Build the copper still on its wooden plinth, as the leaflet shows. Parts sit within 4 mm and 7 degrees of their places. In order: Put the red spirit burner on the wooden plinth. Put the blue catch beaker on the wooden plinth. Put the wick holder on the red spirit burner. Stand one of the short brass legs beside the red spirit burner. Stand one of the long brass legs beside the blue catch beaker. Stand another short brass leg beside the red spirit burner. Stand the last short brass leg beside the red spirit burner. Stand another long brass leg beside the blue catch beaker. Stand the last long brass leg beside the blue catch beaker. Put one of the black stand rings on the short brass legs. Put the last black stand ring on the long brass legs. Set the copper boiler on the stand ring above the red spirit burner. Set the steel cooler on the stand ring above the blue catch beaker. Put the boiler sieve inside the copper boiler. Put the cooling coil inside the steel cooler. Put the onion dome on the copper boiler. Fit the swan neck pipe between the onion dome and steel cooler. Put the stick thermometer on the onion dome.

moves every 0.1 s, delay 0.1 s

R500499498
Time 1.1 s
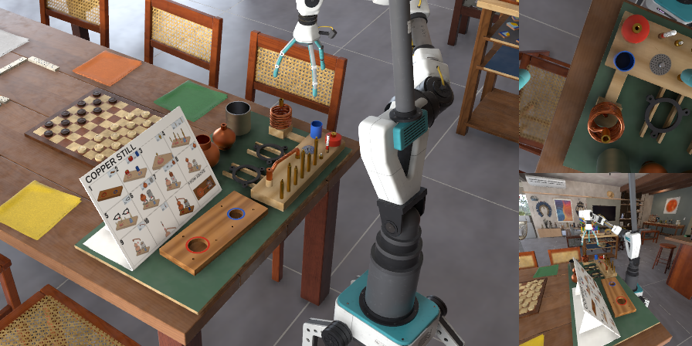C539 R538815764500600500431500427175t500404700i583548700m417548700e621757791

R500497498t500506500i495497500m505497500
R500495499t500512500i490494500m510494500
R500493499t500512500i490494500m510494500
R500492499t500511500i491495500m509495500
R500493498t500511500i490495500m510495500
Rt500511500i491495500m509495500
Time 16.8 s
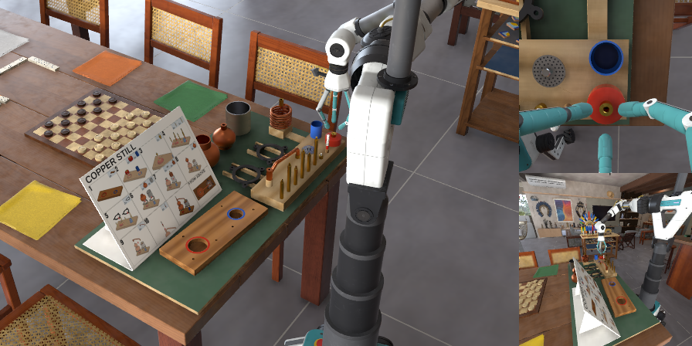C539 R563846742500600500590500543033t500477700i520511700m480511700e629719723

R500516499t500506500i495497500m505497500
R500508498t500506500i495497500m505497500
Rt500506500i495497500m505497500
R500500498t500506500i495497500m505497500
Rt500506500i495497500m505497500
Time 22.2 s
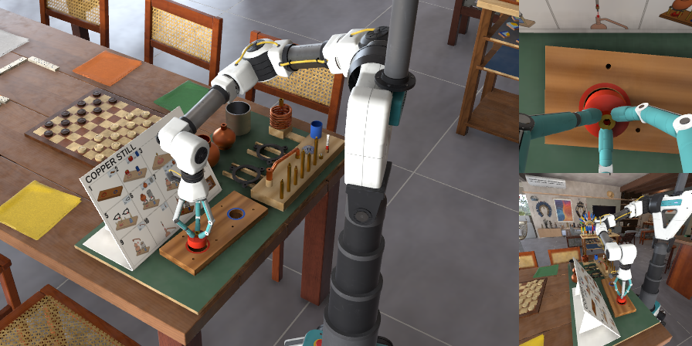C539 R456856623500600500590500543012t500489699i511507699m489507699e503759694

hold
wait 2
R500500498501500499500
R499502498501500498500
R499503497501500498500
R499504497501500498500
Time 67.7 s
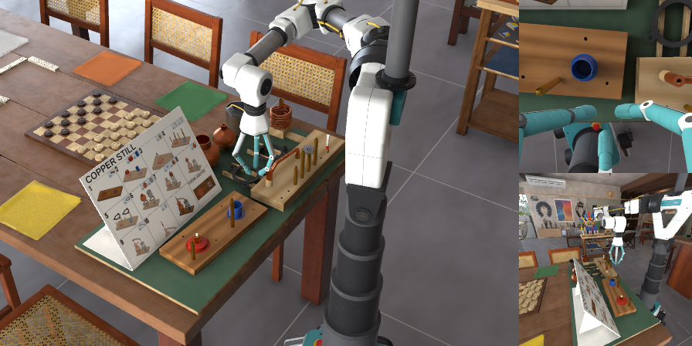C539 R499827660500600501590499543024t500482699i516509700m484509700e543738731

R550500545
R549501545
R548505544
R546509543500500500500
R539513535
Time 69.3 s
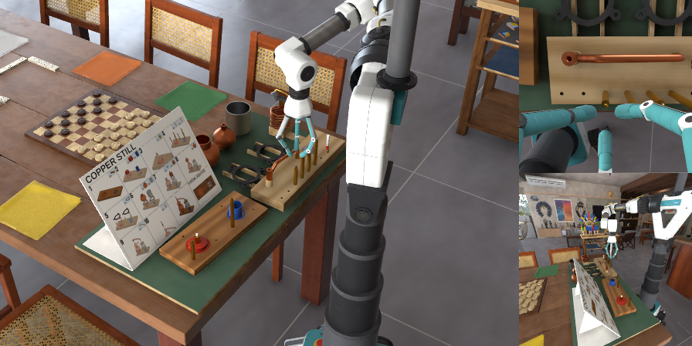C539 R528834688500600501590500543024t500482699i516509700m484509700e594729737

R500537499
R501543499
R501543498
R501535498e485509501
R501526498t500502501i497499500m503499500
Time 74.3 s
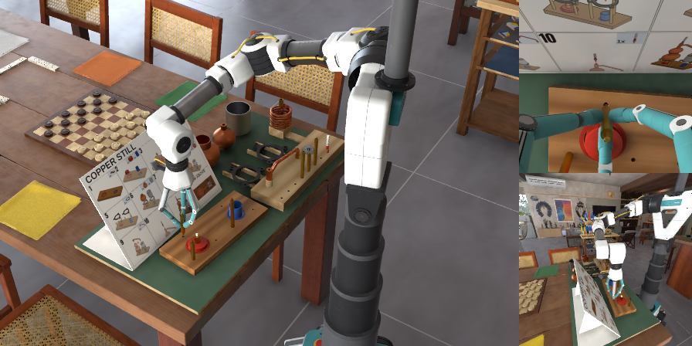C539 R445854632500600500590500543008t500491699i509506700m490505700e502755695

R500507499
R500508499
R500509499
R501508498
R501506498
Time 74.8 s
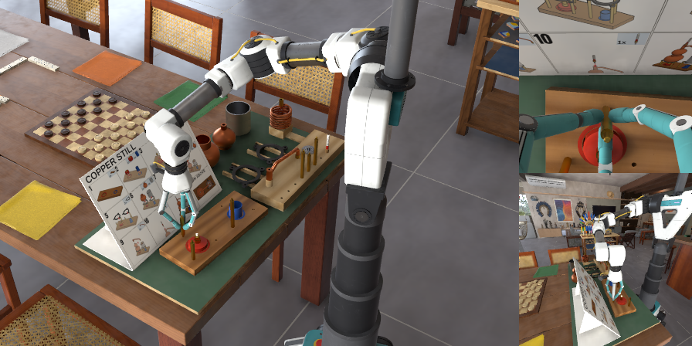C539 R445857632501600500590499543008t500491699i509506700m490505700e502756694

hold
hold
hold
Rt500504498i493496497m508497497
Rt500501499i497499499m503499499
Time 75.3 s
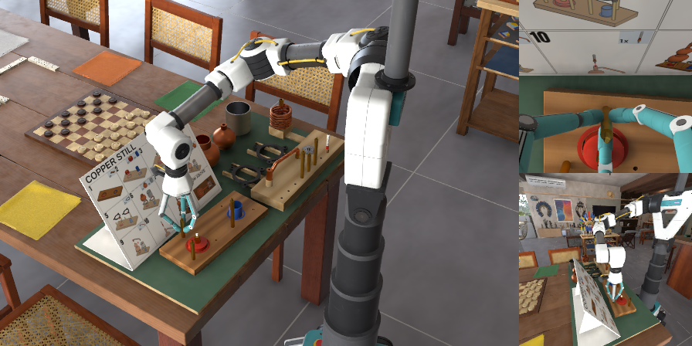C539 R445859632501600500590499543008t500491699i509506700m490505700e502757693

Rt500499500i501500500m499500500
Rt500499500i501501500m499501500
Rt500498500i501501500m498501500
Rt500498500i502501500m498501500
Rt500494500i504503500m495503500
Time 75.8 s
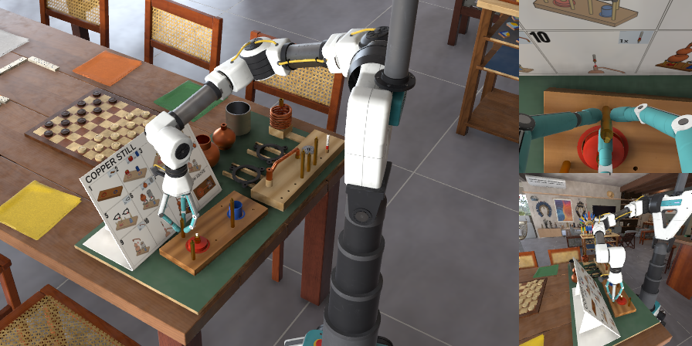C539 R445859632501600500590499543012t500489699i511507700m488507700e502757693

Rt500494500i505503500
Rt500495500i504502500
Ri502500500
R501498499
R501491499
R501482499
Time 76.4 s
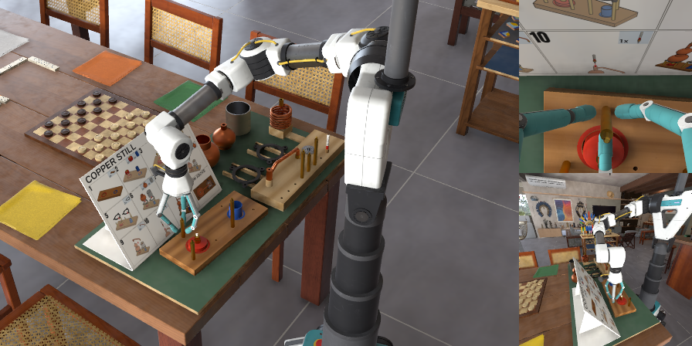C539 R445858632501600500590499543025t500482699i516509700m484509700e502757693

R500466499
R502454500
R509449506
R519453513
R532463523
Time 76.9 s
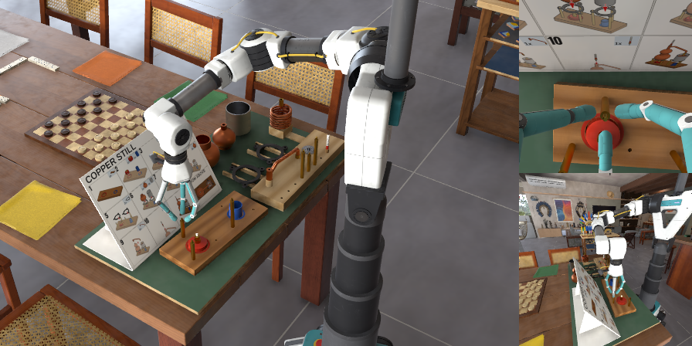C539 R445848632501600500590499543025t500482699i516509700m484509700e502751697

R542472532
R550479537
R553484539e544485545
R554487540
R555489540
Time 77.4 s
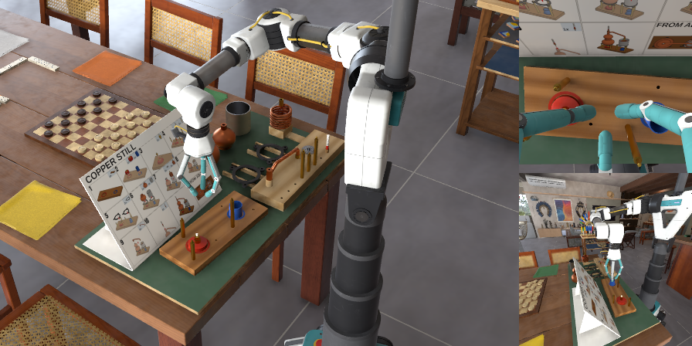C539 R462834645500600500590500543025t500482699i516509700m484509700e515744713

R555490540
R555491541
R555493541
R555494541
R555495540
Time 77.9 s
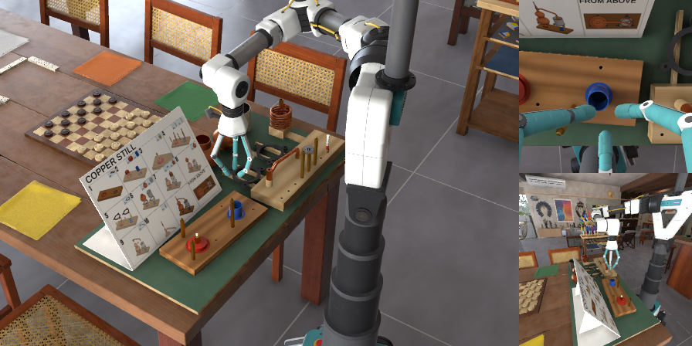C539 R484830662500600500590500543025t500482699i516509700m484509700e538739729

R555495540
R555495540
R555496540
R554497540
R555498541500499500500
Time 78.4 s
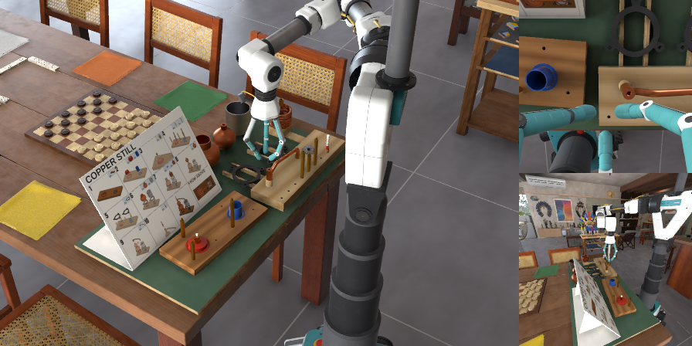C539 R505829678500600500590500543025t500482699i516509700m484509700e569734738

R555499541
R555501540
R553504539
R549508536e568482480
R537511528e549488483
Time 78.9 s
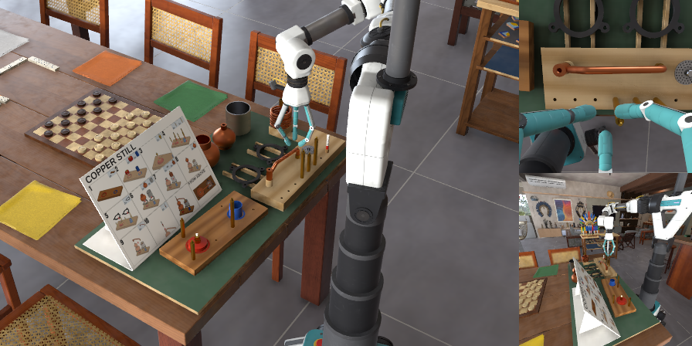C539 R530829696500600500590500544025t500482699i516509700m484509700e603726735

R525513518
R512510508
hold
hold
hold
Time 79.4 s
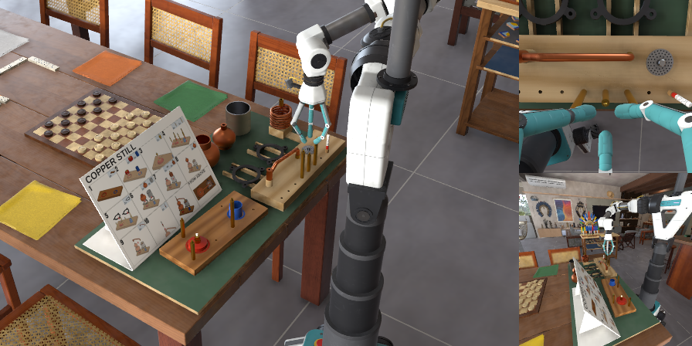C539 R540833704500600500590500544025t500482699i516509700m484509700e616723730

hold
hold
hold
R499499498
hold
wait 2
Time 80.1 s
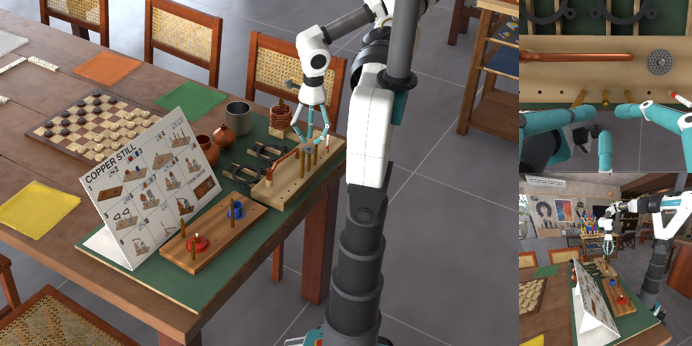C539 R540834704500600500590500544025t500482699i516509700m484509700e615723730

hold
R500505499
R500514499
R501527499
R501538498500501500500
R501543498
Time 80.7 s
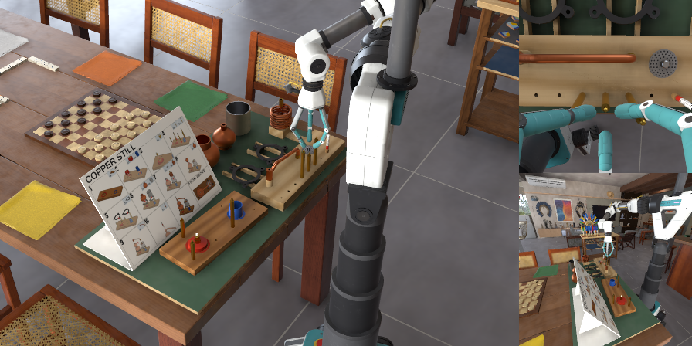C539 R540838704500600500590500544025t500482699i516509700m484509700e613724731

R500542498
R501535499
R501526499t500502501i497498500m503498500
R501515499t500504501i495497500m505497500
R500507498t500505500i495497500m505497500
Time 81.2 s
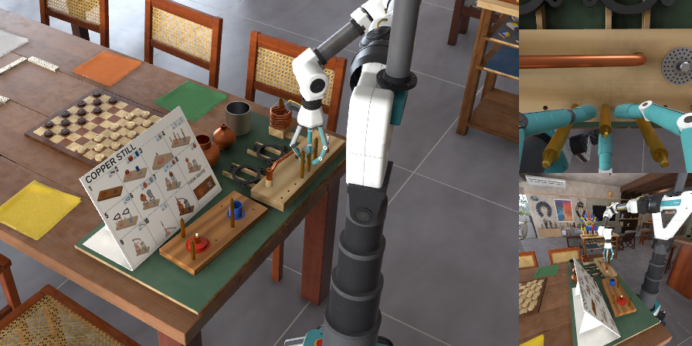C539 R540855705501600500590500543021t500483700i514508700m485508700e604728734

Rt500507500i495497500m505497500
Rt500506500i495497500m505497500
Rt500506500i495497500m505497500
Rt500503498i496498498m505497498
Rt500507496i491495495m510494495
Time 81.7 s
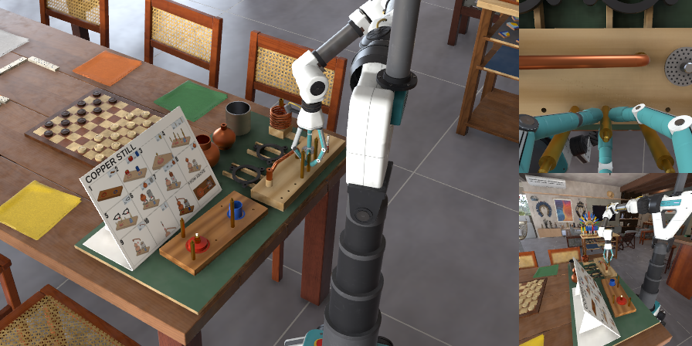C539 R540856704500600500590500543009t500490701i509505701m490506701e602728735

Ri490494495m511494495
R501496499t500507498i490495496m510495496
R501489498m509495496
R501476498
R500460499
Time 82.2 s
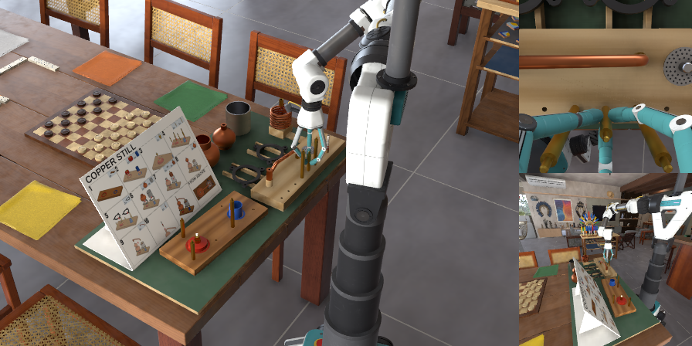C539 R540854704500600500590500543008t500490699i509505699m491505700e603728735

R500449499
R500444499e534488488
R491449498
R476459499
R459471497
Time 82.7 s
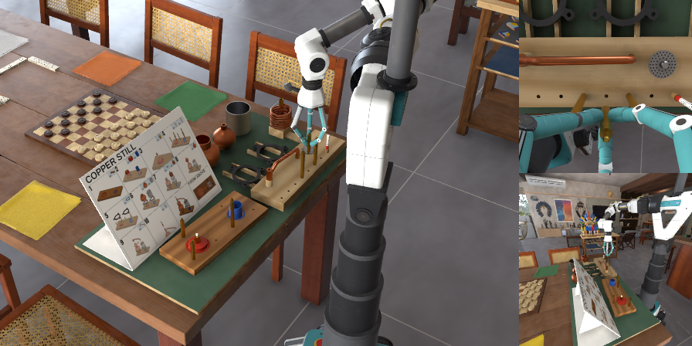C539 R538835704500600500590500543008t500491699i509505699m491505700e613724731

R444481493
R436489487
R434493480e429513515
R436497474
R438498469
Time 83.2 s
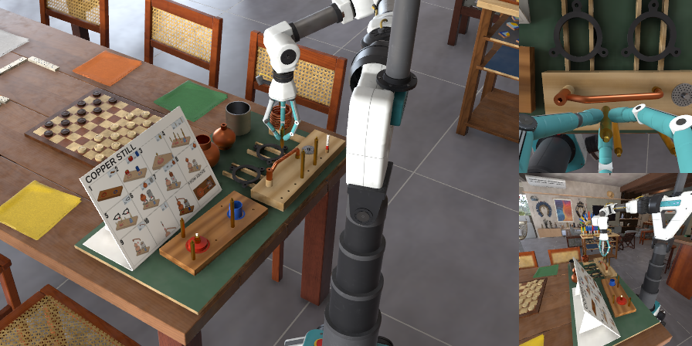C539 R515829701501600500590500543008t500491699i509505699m491505700e594729737

R441501464
R444502459
R448503454
R451505451
R455506447
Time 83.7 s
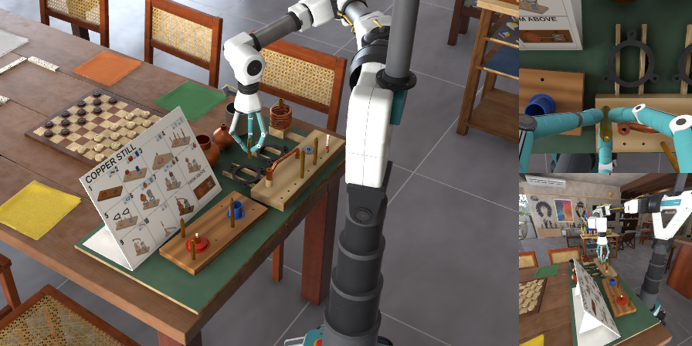C539 R491830686501600500590499543008t500491699i509505699m491505700e562734737

R459507444e436510478
R464509441e439512474
R468510439e442512471
R473513438
R478515436
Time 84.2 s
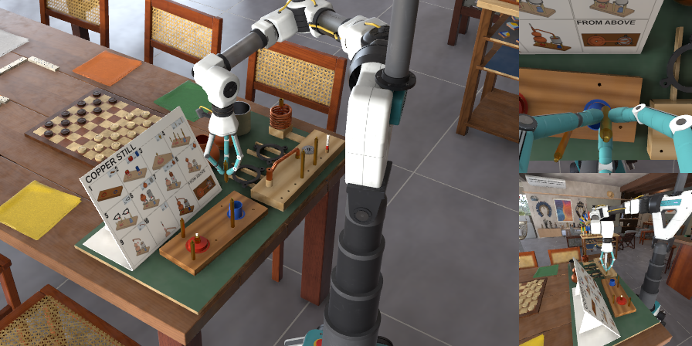C539 R474834663501600500590499543008t500491699i509505699m491505700e534739727

R484518435
R489521435
R494527439
R500534444
R503535456500500501500
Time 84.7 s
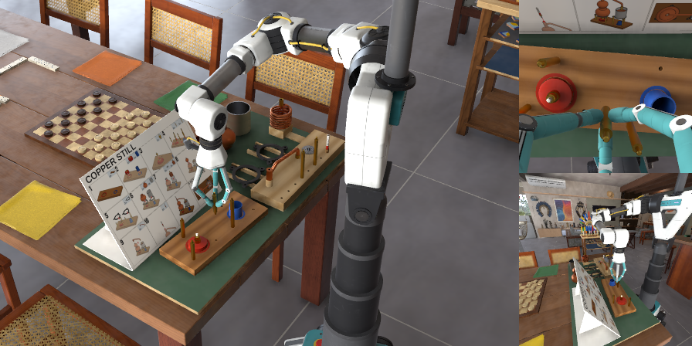C539 R468843637501600500590499543008t500491699i509505699m491505700e514748711

R504532472
R503522486
R502512495
hold
hold
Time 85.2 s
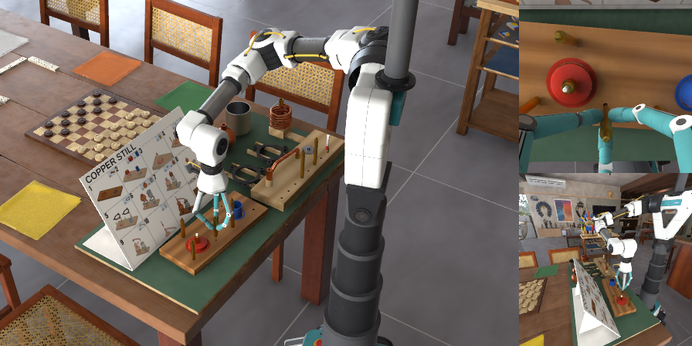C539 R469854628500600500590500543008t500491699i509505699m491505700e509756703

hold
R501499499
hold
hold
R502499499
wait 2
Rt500506498i490496496m510495496
hold
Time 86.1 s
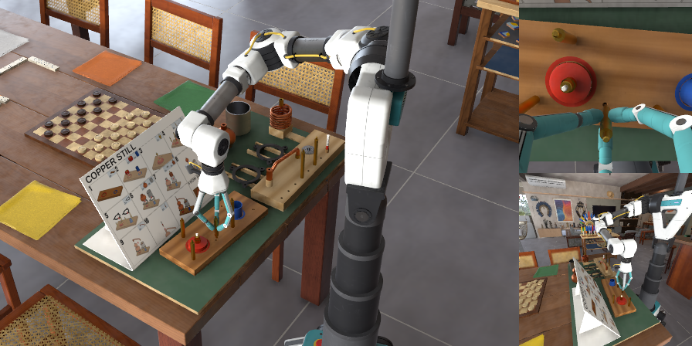C539 R469854628500600500590500543008t500491699i509505699m491505700e509756703

hold
R500501499
R500504499
R500507499
R500508498
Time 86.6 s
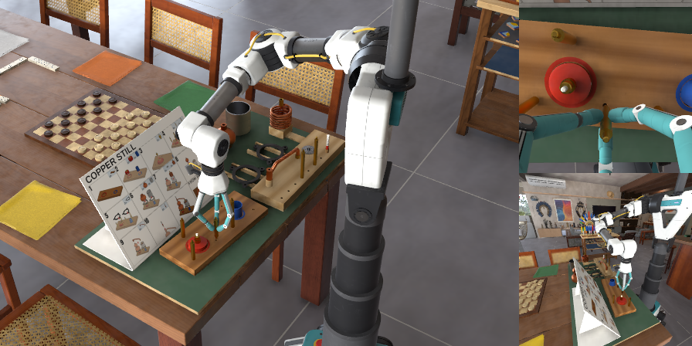C539 R469855628500600500590500543008t500491699i509505699m491506700e509756703

R500508498
R500508499e499501498
R501506499
hold
R501500499
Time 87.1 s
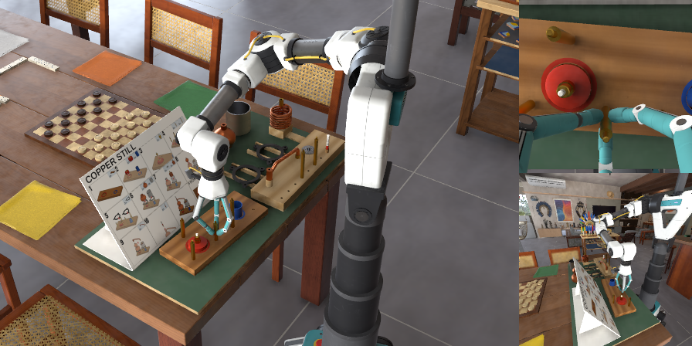C539 R469858628500600500590500543008t500491699i509505699m491506700e509757702

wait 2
Rt500503499i495498498m505498498
Rt500499500i500500501m500500501
Ri501500500m499500500
Rt500498500i501501500m499501500
Rt500498500i502501499m498501499
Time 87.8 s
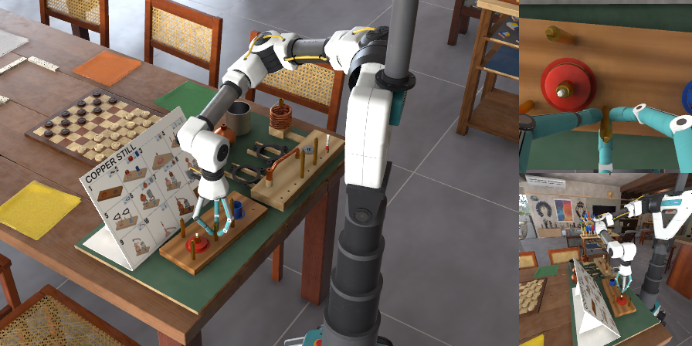C539 R469858628500600500590500543011t500489699i510506700m489506700e509757702

Rt500497500i502502500
Rt500494500i505503500m495503500
Rm496502500
hold
hold
R501495499
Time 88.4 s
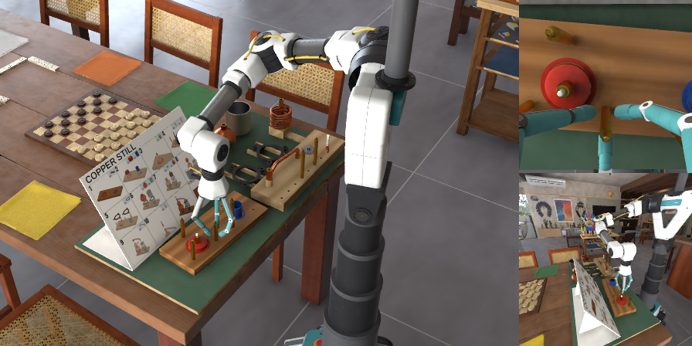C539 R469858628500600500590500543024t500482699i515509700m484509699e509757702

R501488499
R501474499
R502459500
R506447505
R512441511
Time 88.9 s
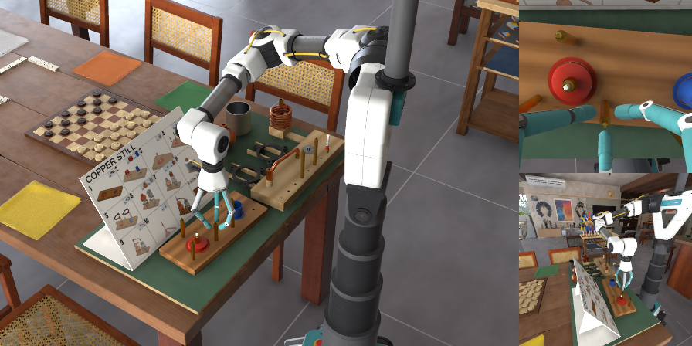C539 R469850628500600500590500543024t500482699i516509700m484509699e508754703

R520443521
R530451530
R537462538
R543472543
R545480545
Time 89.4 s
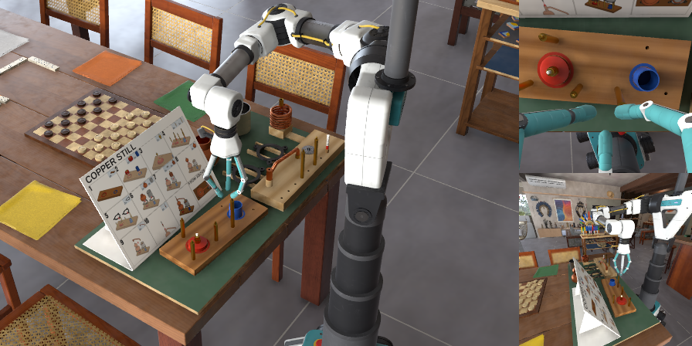C539 R479829639499600500590501543024t500482699i516509700m484509699e517743715

R547486546e561484539
R547491547e566484536
R547494548
R547497548
R548499548
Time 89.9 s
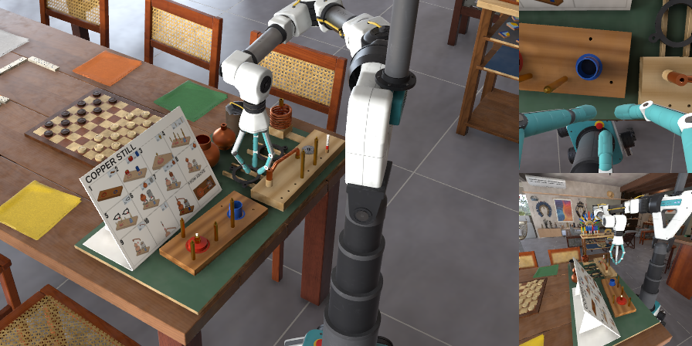C539 R498825659499600500590501543024t500482699i516509700m484509699e542736731

R548501548
R548502547
R547503547
R547505547
R546509547
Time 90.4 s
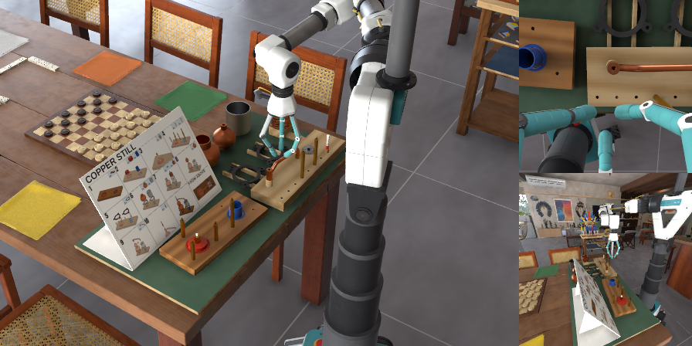C539 R518826679500600500590500543024t500482699i516509700m484509699e577731738

R544513545
R537516537
R526518525
R514515514
R506509505
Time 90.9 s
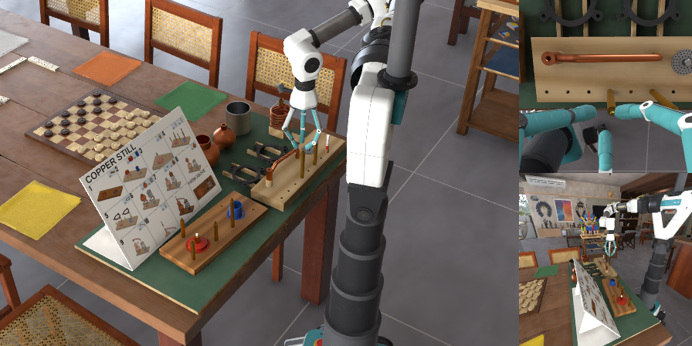C539 R533832695500600500590500543024t500482699i516509700m484509699e604726734

hold
hold
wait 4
R500499498
R499499498
hold
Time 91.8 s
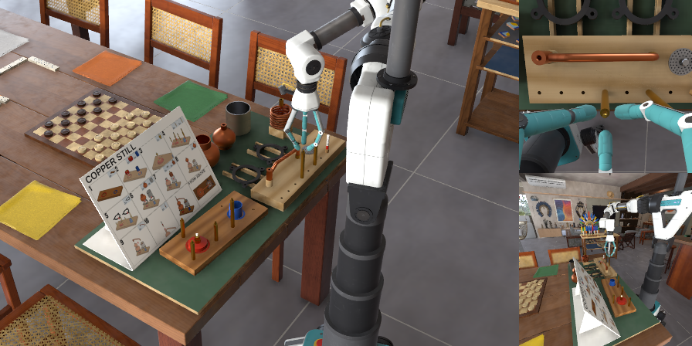C539 R534834696500600500590500543024t500482699i516509700m484509699e606725734

hold
hold
R501504499
R501512498
R501524498
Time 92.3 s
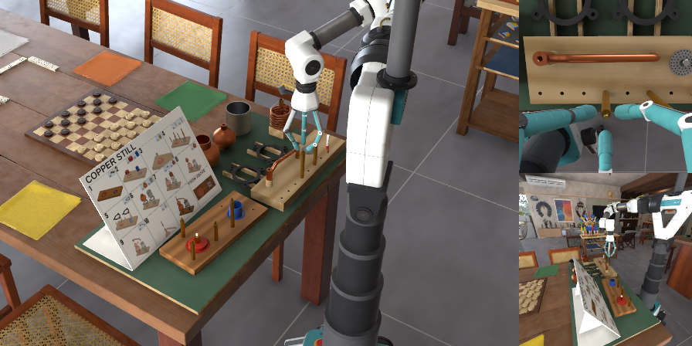C539 R534834696500600500590500543024t500482699i516509700m484509699e605725734

R501534499
R501539498
R501538499
R501531498
R501523498t500503500i498498500m502499500
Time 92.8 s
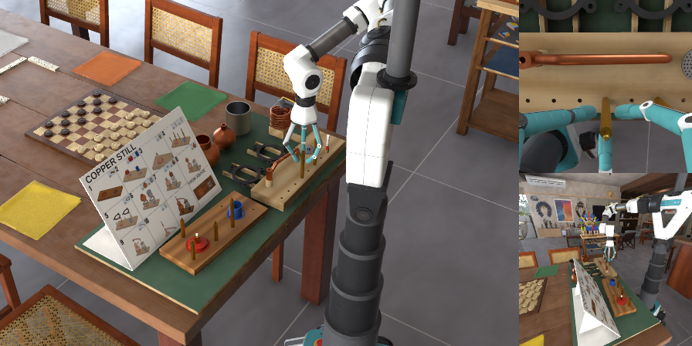C539 R534847696500600500590500543024t500482699i516509700m484509699e598729736

R501514498t500505500i496497500m504498500
R500507498t500505500i496497500m504498500
Rt500505500i495498500m504498500
R501500499t500505500i495498500m504497500
Rt500505500i495498500m504497500
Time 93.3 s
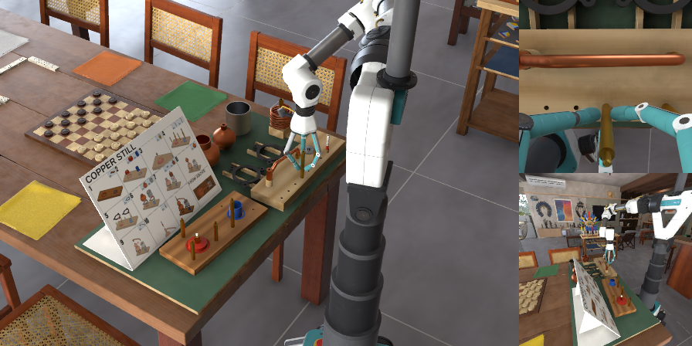C539 R534854696500600500590500543014t500487699i512506700m488507699e595731736

R501499499t500501500i499499500m501499500
Rt500504498i494496497m506497497
Rt500507497i490494496m510495496
R500496499
R500489498
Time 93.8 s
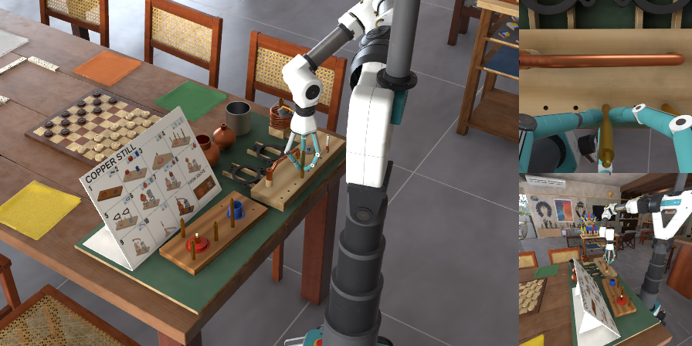C539 R534854696500600500590500543008t500491699i509505700m490506699e595731736

R499477495i491495496
R497464489
R490458478
R480460465
R468468456e455509506
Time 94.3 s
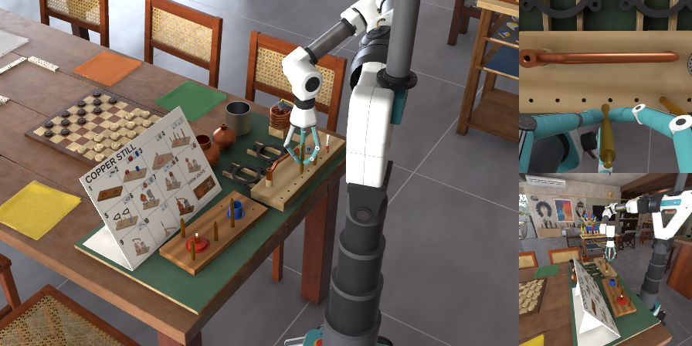C539 R533845694500600500590500543008t500491699i509505699m490506699e598729736

R458478452
R451486454
R446492456
R443497461
R440500465
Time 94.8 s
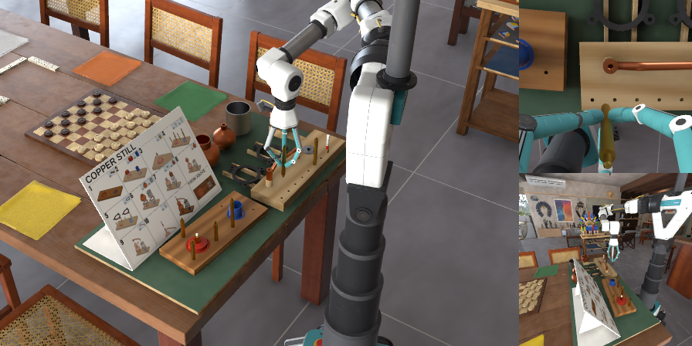C539 R516836676500600500590500543008t500491699i509505699m490506699e571734738

R437503470e434510484
R436505476
R434508482
R434512489
R442519495
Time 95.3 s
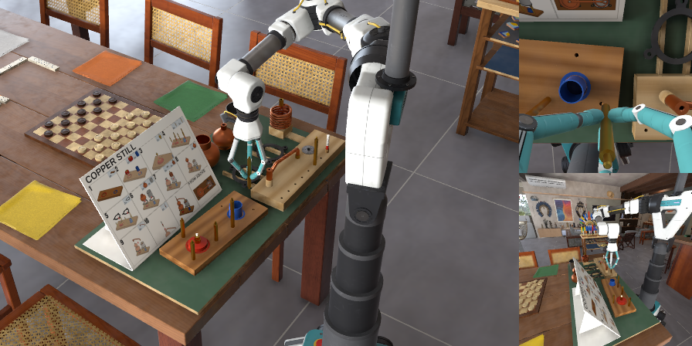C539 R493837665501600500590499543008t500491699i509505699m490506699e542740731

R455527500
R472531502
R487530501
R496522501
R500512499
